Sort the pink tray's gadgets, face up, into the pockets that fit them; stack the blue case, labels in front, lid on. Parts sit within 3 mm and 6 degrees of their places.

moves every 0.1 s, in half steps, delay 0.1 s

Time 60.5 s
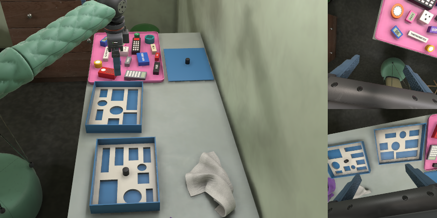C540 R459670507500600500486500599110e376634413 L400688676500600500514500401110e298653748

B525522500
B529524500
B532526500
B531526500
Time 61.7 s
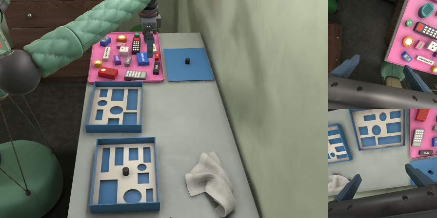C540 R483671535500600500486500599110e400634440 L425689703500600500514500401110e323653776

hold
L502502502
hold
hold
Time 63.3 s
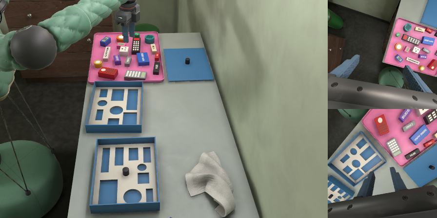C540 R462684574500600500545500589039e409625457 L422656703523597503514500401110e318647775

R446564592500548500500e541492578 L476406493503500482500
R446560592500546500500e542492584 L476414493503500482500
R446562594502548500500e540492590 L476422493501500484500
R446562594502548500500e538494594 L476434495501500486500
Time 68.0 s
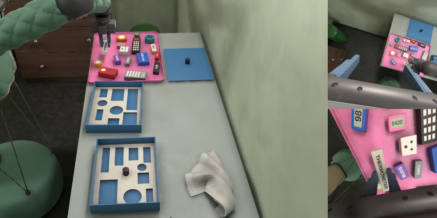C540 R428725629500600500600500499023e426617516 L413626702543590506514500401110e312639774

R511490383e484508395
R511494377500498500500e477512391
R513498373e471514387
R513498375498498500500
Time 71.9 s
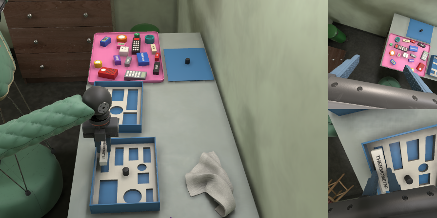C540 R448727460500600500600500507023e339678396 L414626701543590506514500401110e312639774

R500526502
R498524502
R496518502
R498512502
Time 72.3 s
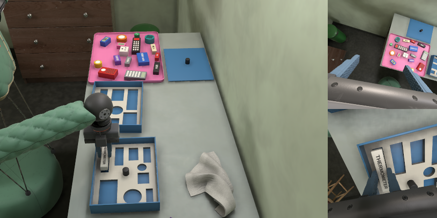C540 R449733460500600500600500506023e339679396 L414626701543590506514500401110e312639774

R498510500
R498510500
R498510502
R498504502
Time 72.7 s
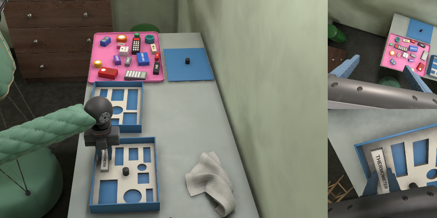C540 R449737460500600500600500506023e339679396 L414626701543590506514500401110e312639774

hold
hold
R498498500500500500510
R498498500500500500506
hold
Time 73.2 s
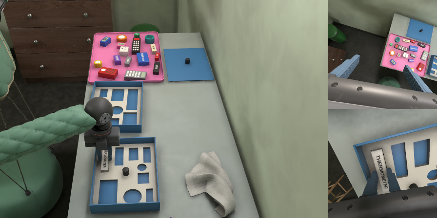C540 R449737460500600500600500506023e339679396 L414626701543590506514500401110e312639774

R498498502
hold
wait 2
R496484502
R496472500
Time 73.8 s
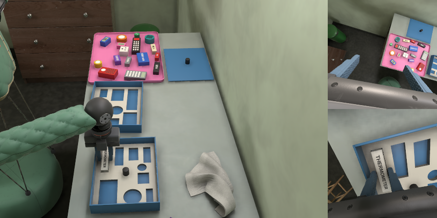C540 R449737460500600500600500506029e340679396 L414626701543590506514500401110e312639774

R498460500
R498456506
R495458528500492500500
R492466552500484500535
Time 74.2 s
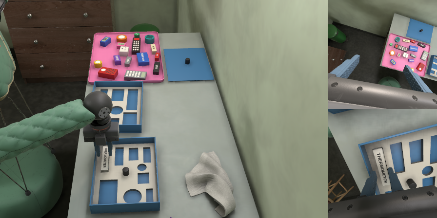C540 R448730460500600500600500506029e339679396 L413626701543590506514500401110e312639774

R491478578498478500500
R488486599500474500500
R487490617500470500500
R485494621500468500500e579454533
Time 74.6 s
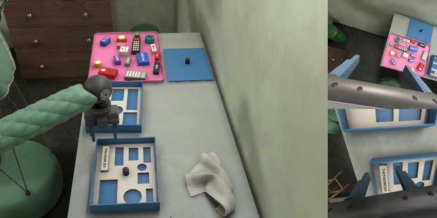C540 R447726476500600500598500522064e348674398 L414626701543590506514500401110e312639774

R485498623500468500500e584446539
R485496621502470500500e586448544
R483496625502468500500e592450552
R483496625502468500500e597450562
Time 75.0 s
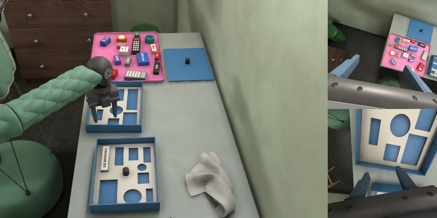C540 R444725503500600500590500544064e364663406 L414626701543590506514500401110e312639774

R485498619500470500500
R485498623500468500500
R487496621502468500500e595460580
R485496623502468500500e596460590
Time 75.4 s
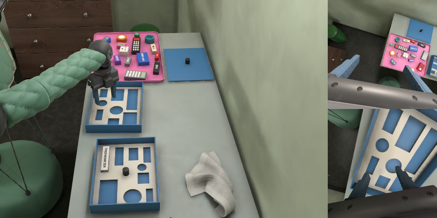C540 R441725530500600499576500565064e384654419 L414626701543590506514500401110e312639774

R485496623502468500500e592466592
R487498619502468500500e588474598
R487498619502468500500e584478603
R487496617502470500500e579482607
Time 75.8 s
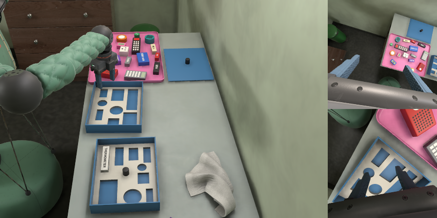C540 R438725558500600499558501582064e404645439 L414626702543590506514500401110e312639774

R487500613502470500500e573488607
R488504601502472500500e562496599
R489508583502478500500e550500582
R491512562502482500500
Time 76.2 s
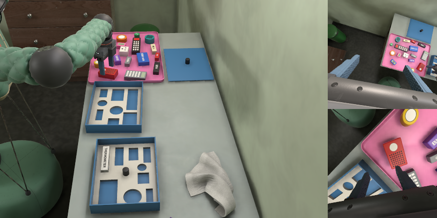C540 R436726583500600499537501593064e419641461 L414627702543590506514500401110e312639774

R494514538502488500500
R495516522500492500500
R496510508
R498502500
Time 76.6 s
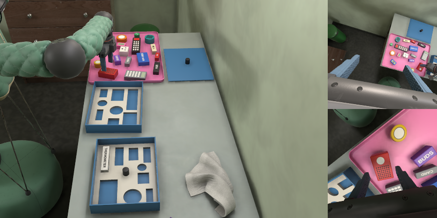C540 R435730593500600500528500596064e424642471 L413626702543590506514500401110e312639774

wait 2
R498498498
hold
R498498496
R498500494
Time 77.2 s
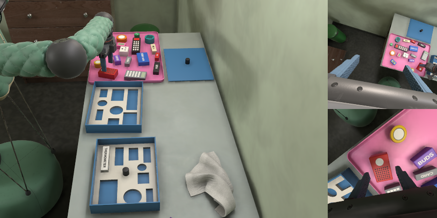C540 R435730594500600500527500596064e425642472 L413626702543590506514500401110e312639774

hold
hold
hold
R498508498502498498500
R498522496
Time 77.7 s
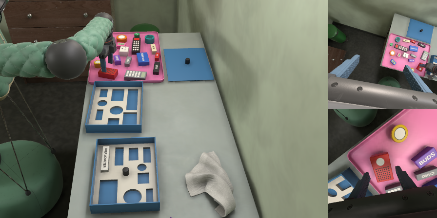C540 R435731593500600500527500596064e425643471 L413626702543590506514500401110e312639774

R500528496500500500500
R500528498
R498522498
R498512498
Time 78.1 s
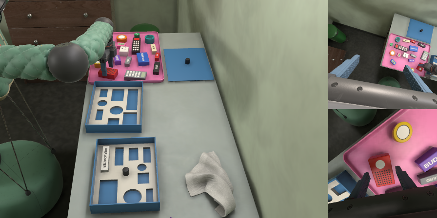C540 R435737593500600500527500596064e426646472 L414626702543590506514500401110e312639774

R498504498
hold
hold
R498498498500500500460
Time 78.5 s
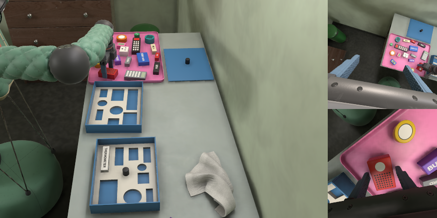C540 R434739593500600500527500596064e426647472 L413626702543590506514500401110e312639774

R498498498500500500460
R500496498500500500460
R500496498500500500490e502496506
R498496498500500500490
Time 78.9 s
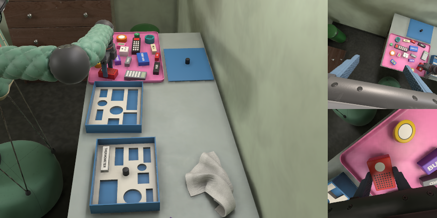C540 R435739593500600500527500596049e426647472 L414626702543590506514500401110e312639774

R498496498500500500490
R498498498
hold
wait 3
R498484498
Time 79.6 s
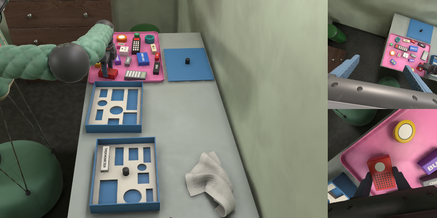C540 R435739593500600500527500596049e426646472 L413626702543590506514500401110e312639774

R498470498
R498456498
R498450496500502500500
R502452490500514500500
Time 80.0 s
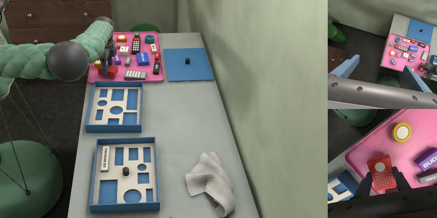C540 R435734593500600500527500596049e425644472 L414626702543590506514500401110e312639774

R505460480500528500500e487482485
R512472463500538500500e483488473
R518478449500546500500e476490459
R520484441500550500500
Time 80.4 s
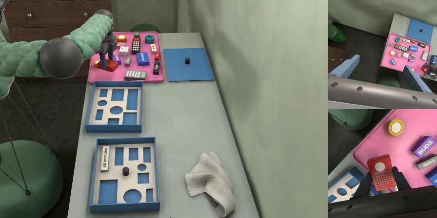C540 R436725589500600500544500590049e421640467 L413626702543590506514500401110e312639774

R521488439500552498500
R521494439500552498500
R521496437500554500500e474506457
R521498439500552500500e474504461
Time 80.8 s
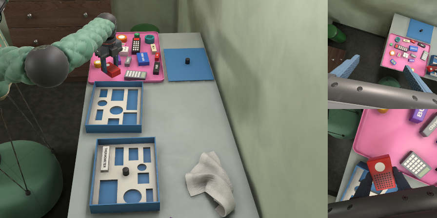C540 R441723576500600500576500565049e414640455 L413626701543590506514500401110e312639774

R521498437500552500500e472504461
R522500441500550500500
R520504445500548500500
R514506455500538500500
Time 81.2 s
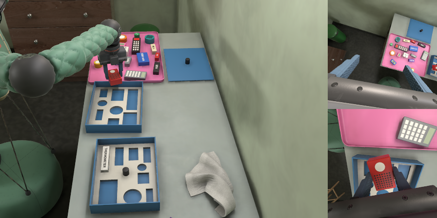C540 R446724562500600500595500531049e407640445 L413626702543590506514500401110e312639774

R510508464500532500500
R507510476500522500500
R503508486500516498500
R502504494
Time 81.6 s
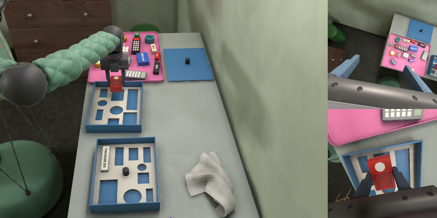C540 R449726555500600500600500506049e404643440 L413626702543590506514500401110e312639774

hold
hold
hold
R498508498e508500510
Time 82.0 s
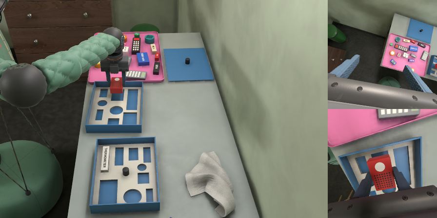C540 R450727554501600500600499503049e403643440 L413626702543590506514500401110e312639774

R498520498
R498528498
R498530498
R498524498
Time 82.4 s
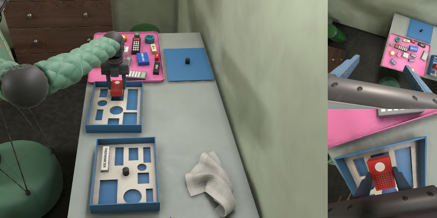C540 R449732554500600500600500503049e404644440 L413626702543590506514500401110e312639774

R498518498
R498514498
R498512498
R498512498
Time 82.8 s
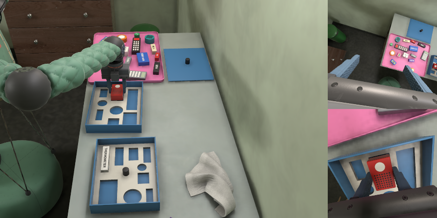C540 R449737554501600500600499503049e405647440 L413626702543590506514500401110e312639774

R498512498
hold
hold
R498500498500500500510
R498500498500500500506
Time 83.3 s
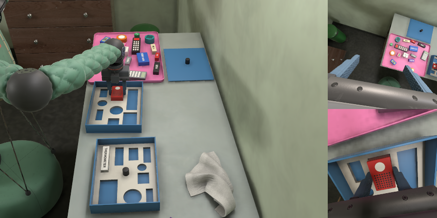C540 R449739554500600500600500503049e406648441 L413626702543590506514500401110e312639774

hold
hold
hold
hold
R498486498
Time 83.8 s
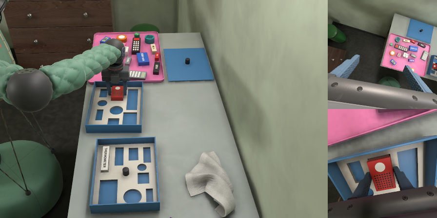C540 R449739554500600500600500503055e406648441 L414626702543590506514500401110e312639774

R498472498e500488506
R498462498e498482506
R498456502e500482508
R493454522500504500500
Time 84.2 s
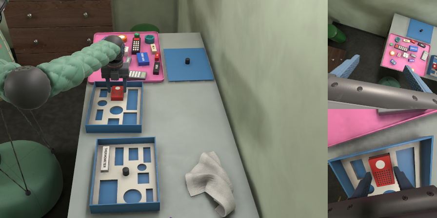C540 R449734554500600500600500503055e405645441 L413626702543590506514500401110e312639774

R486460549500508500491
R479472579500510500500
R474482603500514500500e556468590
R471492615500514500500e560468606
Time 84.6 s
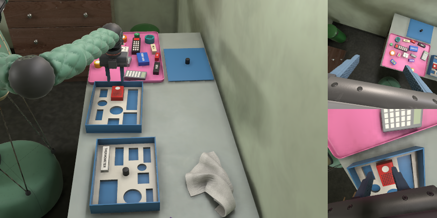C540 R447726565501600500600499498046e409640448 L413626701543590506514500401110e312639774

R467496623500514500500e563476617
R467498623502516500500e557482622
R467498621502516500500e551486622
R465498622502514500500e545490626
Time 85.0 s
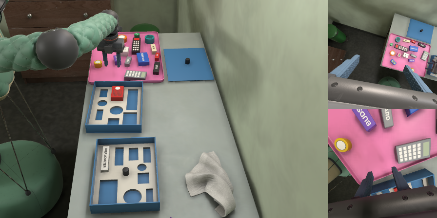C540 R440725592500600500599500486046e421632473 L414627702543590506514500401110e312639774

R467496622502514500500e539492626
R467496626502514500500e536498633
R467496623502514500500e528498631
R467498623502516500500e520500637
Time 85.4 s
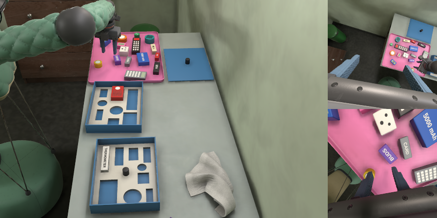C540 R434725619500600500597500475046e429629500 L414626702543590506514500401110e312639774

R469498621500516500500
R469498615502514500500
R470502607502512498500
R476508589502512498500
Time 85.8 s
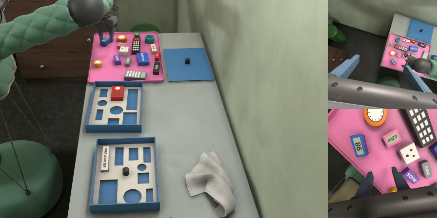C540 R427726647500600500593500464046e432628528 L413626702543590506514500401110e312639774

R481510571502510500500e500516584
R488514545502506500500
R491518524
R496512508502502500500
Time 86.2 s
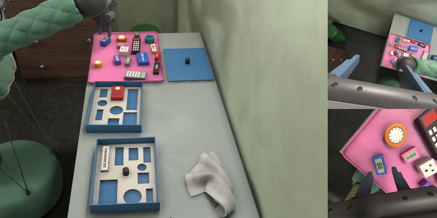C540 R423729663500600500591500458046e431629545 L413626702543590506514500401110e313638774

hold
R498496498500500500500
R498496498
R498500498
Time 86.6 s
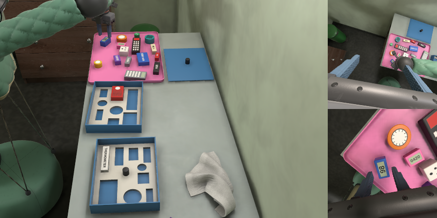C540 R422730665500600500590500457046e432630546 L414626701543590506514500401110e313638774

R498510498
R498520496
R500528496
R500528498
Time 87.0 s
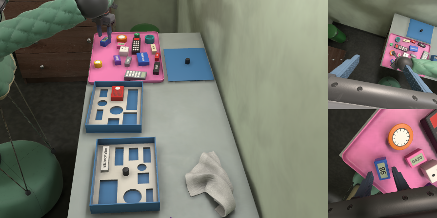C540 R422733665500600500590500457046e432632547 L413626702543590506514500401110e312638774

R498520498
R498512498
R498504498
hold
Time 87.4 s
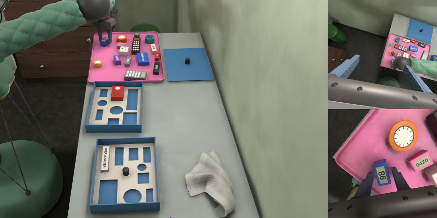C540 R422738665500600500590500457046e433635548 L414626702543590506514500401110e312638774

R498496498500500500460
R498496498500500500460
R498498498500500500460
R498498498500500498460
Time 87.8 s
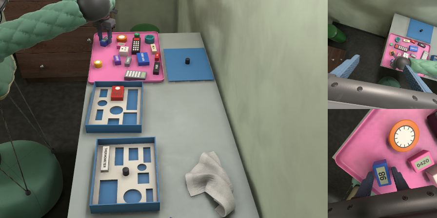C540 R422739665500600500590500457034e433635548 L413626702543590506514500401110e312638774

R498498498500500498490
R500498498500500500490
R500498496500500500490
hold
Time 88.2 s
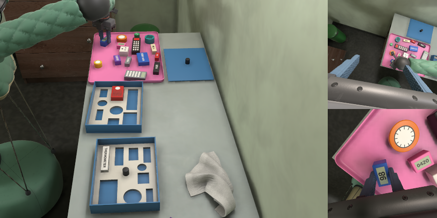C540 R422739665500600500590500457031e433635548 L413626702543590506514500401110e312638774

R498498498
hold
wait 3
R498484498
R498470498
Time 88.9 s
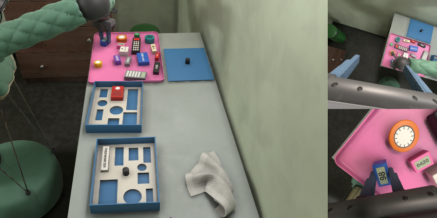C540 R422738665500600500590499457031e433635548 L413626702543590506514500401110e313638774

R498454498
R500446494
R505446472500496500500e497482472
R512452445500494500500e500484448
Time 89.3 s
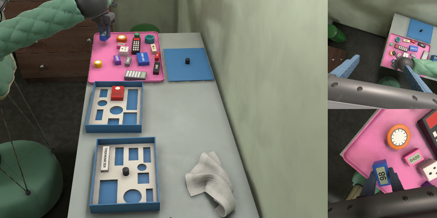C540 R423729664501600500590499457031e432631546 L413626702543590506514500401110e312638774

R520466415500494502500e503492420
R525480391500492502500e504500400
R529490377500492500500e503506386
R531496371500492500500e499510382
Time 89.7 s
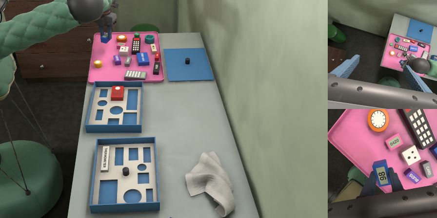C540 R428723644500600500593500463031e431626527 L414626701543590506514500401110e313639774

R531498371498490500500e493514382
R529496375498490500500e487518384
R529496373498490500500e481520385
R531498371500490500500e473520383
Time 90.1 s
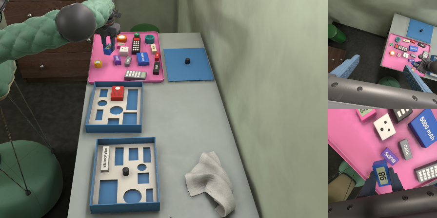C540 R435723616500600500595500470031e429628499 L413626702543590506514500401110e312639774

R531498375500492500500e469522387
R533498373498492500500e465528389
R531498373498490500500e460528394
R531498373500490500500e452526396
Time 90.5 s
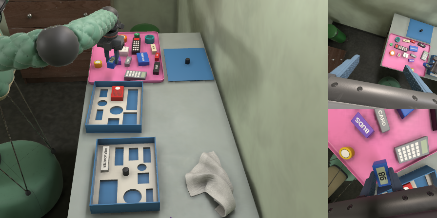C540 R442723588500600500597500476031e420632471 L413626701543590506514500401110e312639774

R531496373500492500500
R531496373498492500500
R531498371498490500500e444536412
R531500371500490500500e438534415
